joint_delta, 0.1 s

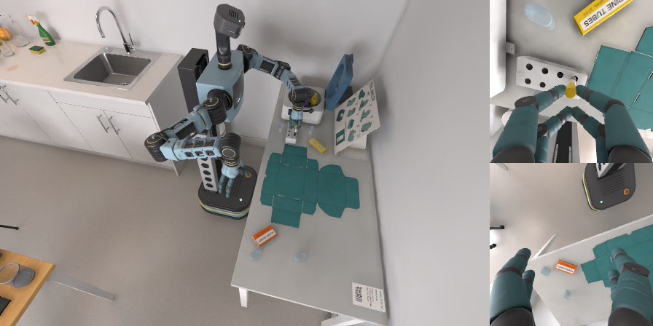R joints 99 128 -81 133 -83 106 115, 218 -472 271, 0 0 -100, 34 94 0, 112, tips 19 -66 131, 19 66 131, -19 66 131, -19 -66 131. L joints 57 32 -68 107 -117 100 -7, 423 87 117, 0 0 -100, 27 -96 0, 10, tips 19 12 130, 19 -14 131, -19 -4 131, -19 7 130. Torso joints 715. Base. Camera 403 -987 1094, -16 59 -79, 97 25 -1

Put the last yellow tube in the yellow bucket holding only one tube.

R500500500501500500501500t500500500i500500500m500500500r500500500 L518556543513542524544490t500490496i500517492m500515491r500486492 B500500500
